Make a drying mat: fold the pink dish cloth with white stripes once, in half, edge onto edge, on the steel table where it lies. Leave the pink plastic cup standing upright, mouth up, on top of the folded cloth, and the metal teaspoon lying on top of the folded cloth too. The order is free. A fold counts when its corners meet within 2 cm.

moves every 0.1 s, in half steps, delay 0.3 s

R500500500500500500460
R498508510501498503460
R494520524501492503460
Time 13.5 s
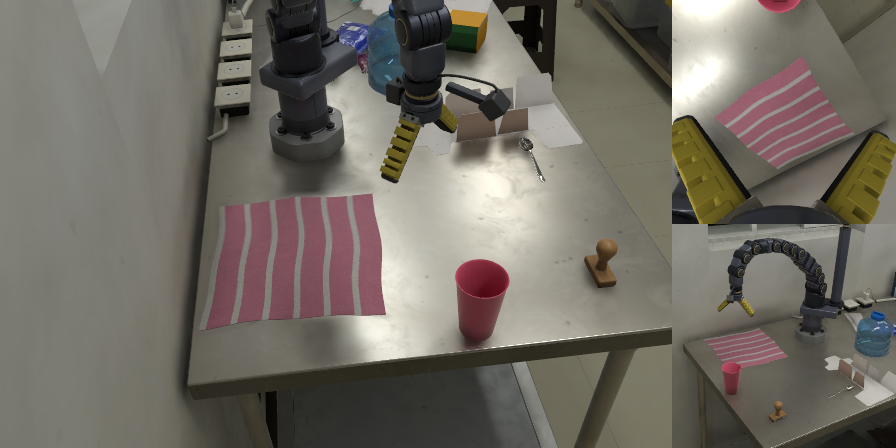C542 R517621417500600501435500424088e501561461

R492534540502486505464
R490548561504482510500
R487558573504478512500
R485564578504478512500
R485564578505476513500
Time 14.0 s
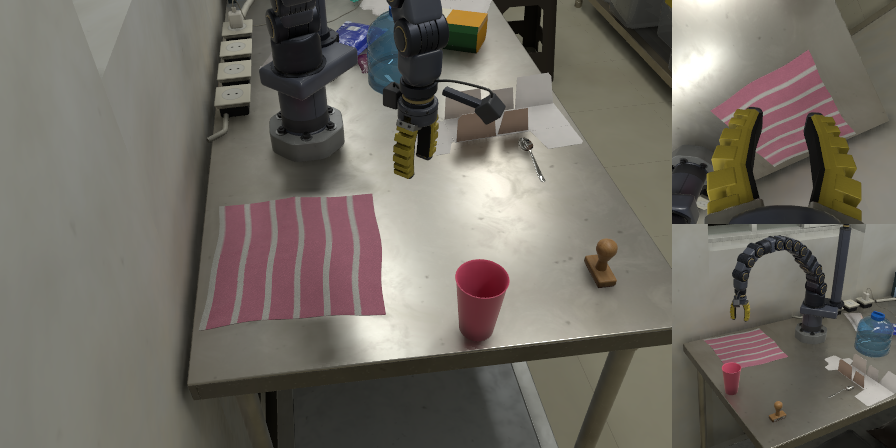C542 R516628426495600502442499419031e501559466

R485564578505476513500
R486564581505476513500
R486564581504476512500
R487564579504476512500
R485564578505476513500
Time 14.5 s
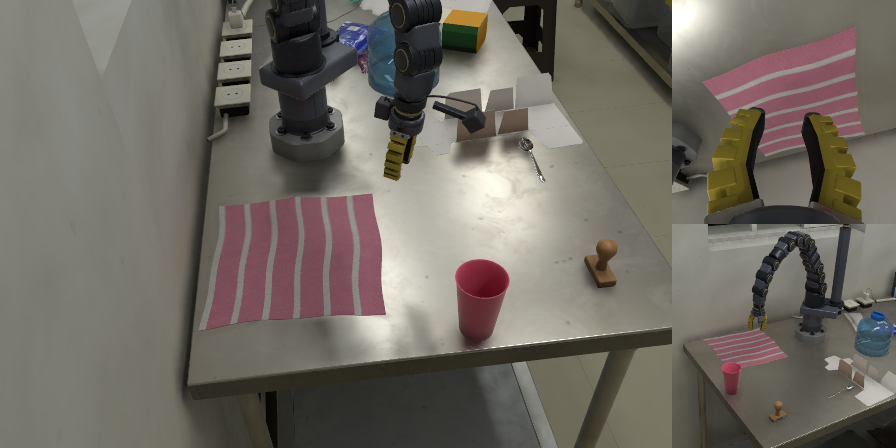C542 R512644445484599504460497409031e505560475

R485564578505476513500
R484566580505476513500
R487566579505478513500
R487566577504478510500
R489568569503480508500
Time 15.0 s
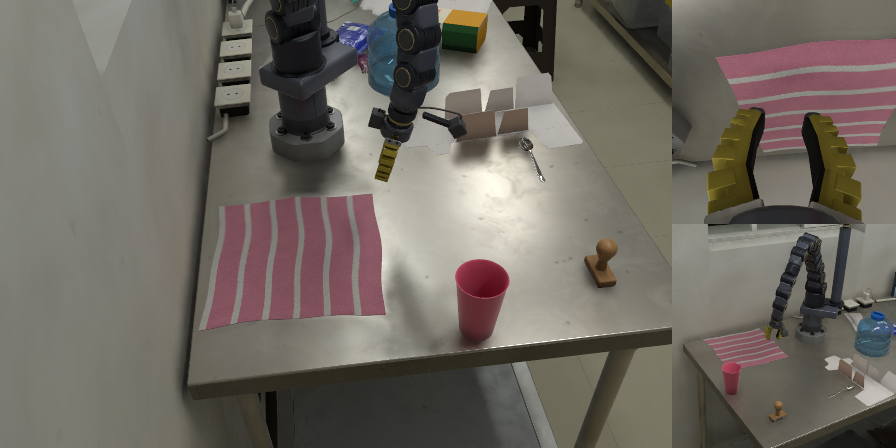C542 R507663469470595502485497401031e518570487

R489570558503486508500
R490562544502492505500
R494548526
R497528512
hold
